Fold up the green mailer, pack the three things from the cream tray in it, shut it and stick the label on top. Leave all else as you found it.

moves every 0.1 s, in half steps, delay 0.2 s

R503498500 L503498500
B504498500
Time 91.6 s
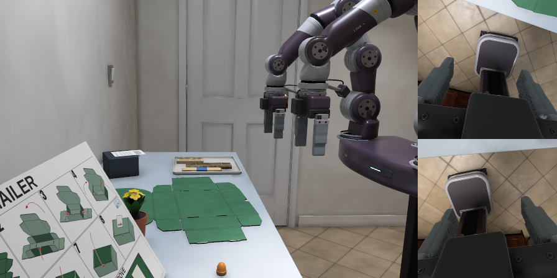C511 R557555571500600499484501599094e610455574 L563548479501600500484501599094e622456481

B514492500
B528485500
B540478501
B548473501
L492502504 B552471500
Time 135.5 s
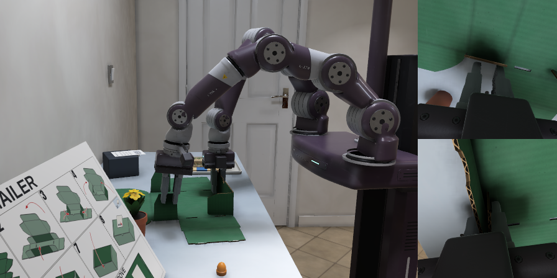C511 R510597545500600499402500482014e541480562 L476590496488599499597512520020e538493497

L497526513
hold
hold
hold
hold
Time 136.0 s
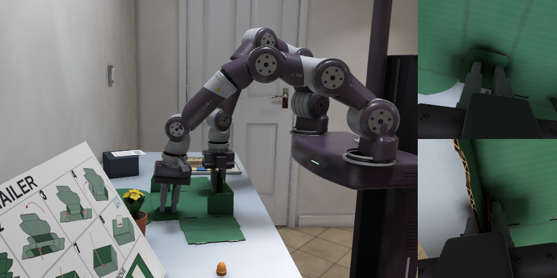C511 R510597545501600499402500482014e541480562 L475597501488599500597512520020e536497499

hold
L500502500500500500540
L500502500500500500540
L502504501501500498540
L498500499
hold
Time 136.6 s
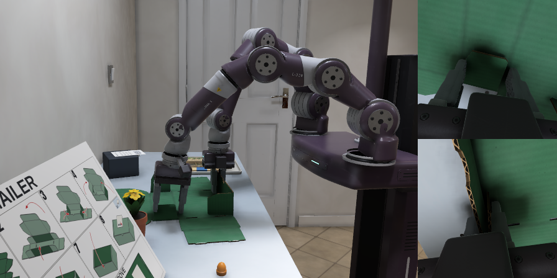C511 R510597545500600499402500482014e541481562 L475597501488599500597512520074e536497499

hold
R503522503503500500500 L501500493
R503522503503506500500 L502498478498500499500
R503522503502512501500 L506496461498500496500
R506522502502518501500 L506494448498500493500
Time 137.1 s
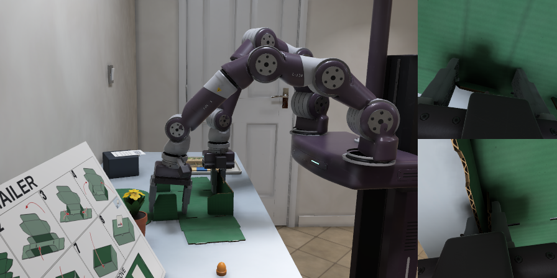C511 R510597545501600499401500485014e541481562 L476597498489599500597511520080e536497497

R506520502503516500500 L504492457497500495500
R505518504503510500500 L502496476
R503518503
hold
hold
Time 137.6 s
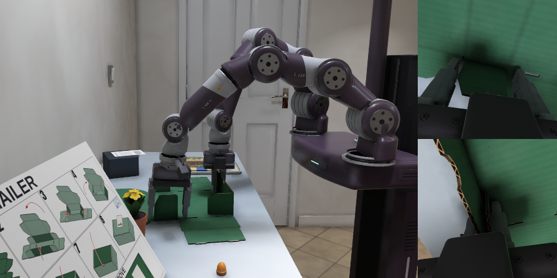C511 R511597545500600499400500494014e541481562 L476596491491600499598509520080e536497493

hold
hold
L512500504
L523496506500502500500
L525486507
L526480506501502496500
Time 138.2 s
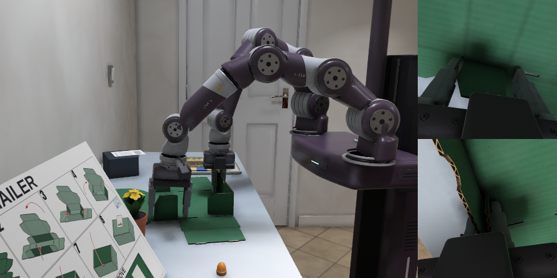C511 R511597545500600499400500494014e541481562 L478596491491600498598509519081e537495494

L525472507
L528468507501500493500
L532468508501500493500
L535470508501500493500
L541474510502500491500
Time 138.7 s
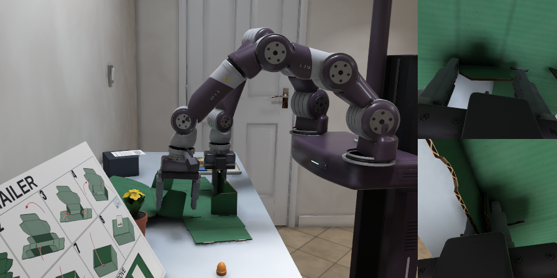C511 R511597545500600499400500492014e541481562 L483589492493600499598507519081e542488494

L542478511503500487500
L545484511504500485500
L548488510503502484500
L550498512
L545506511502500491500
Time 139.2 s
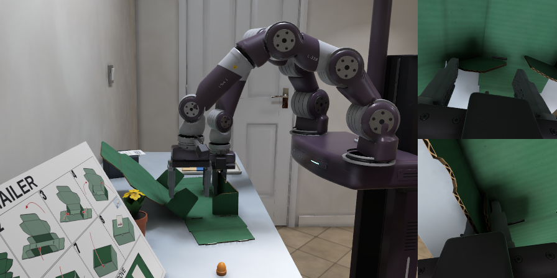C511 R511597545501600500400501492014e541481562 L493582494501600500598499519081e546481495

L533510506
L516510503
hold
hold
L515510504501496496500
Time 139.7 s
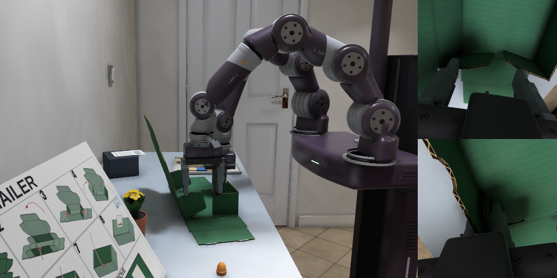C511 R511597545500600500400500492014e541481562 L499582495502600501598498519080e549479495

L526512506501492496500
L532514505500492497500
L529516503
L517514501
L508510499500500497500
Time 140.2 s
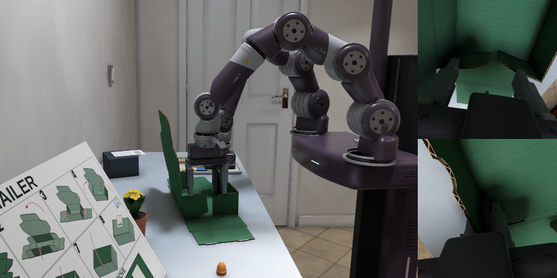C511 R511597545500600500400500492014e541481561 L504583496501600500597498523080e552477496

hold
hold
R499514502500504500540 L503508500501500498500
R499504502500502500540 L503510500500500500500
R498500499500500500500 L498500499
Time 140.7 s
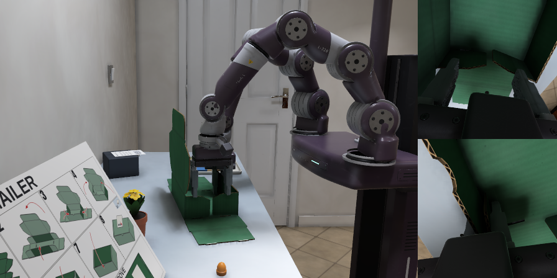C511 R511598545500600500400500492016e541481561 L505583496501600500597499523080e552476496

R500500500 L500500500
hold
R500500500500500500472
R503500500500500500500
hold
